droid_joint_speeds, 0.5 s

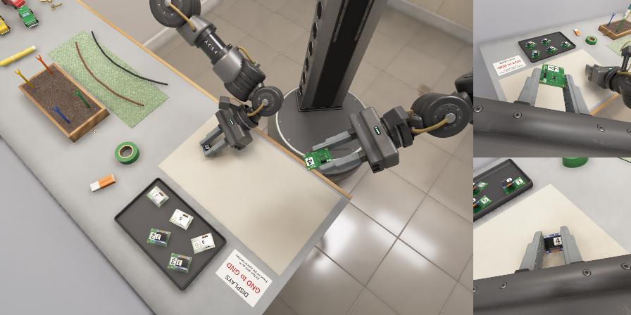R joints 31 55 -75 104 8 -102 -59, 446 -517 838, 29 -80 -53, -94 -34 0, 26. L joints 64 -8 -71 58 -34 1 -134, 588 -267 1021, 15 -90 -40, -99 -12 -10, 34. Torso joints 806. Camera 845 -427 1556, -45 -2 -89, 5 100 -4

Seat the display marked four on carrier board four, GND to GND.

[0.07, 0.07, -0.05, 0.16, 0.05, -0.03, -0.07, 1.00, -0.04, -0.01, -0.04, 0.01, 0.04, -0.01, -0.06, 1.00, 0.001]
